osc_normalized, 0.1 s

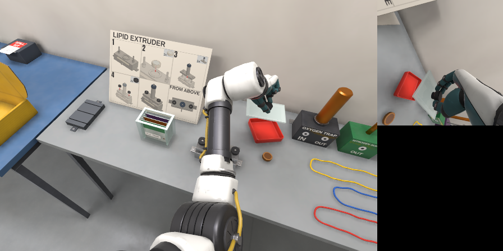R 502 -669 206, -16 -57 -80, 94 -34 6, 21, tips 15 29 124, 24 65 125, 6 65 126, -10 42 56, -22 42 51. Base. Camera 106 -359 637, 62 -10 -78, -13 -99 2

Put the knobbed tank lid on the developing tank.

[0.069, 0.127, 0.026, 0.000, 0.000, 0.000, 0.87, 0.000, 0.000, 0.000, 0.000, 0.000, 0.000, 0.000, 0.000, 0.000, 0.000, 0.000, 0.000, 0.000, 0.000, 0.000, 0.000, 0.000, 0.000]
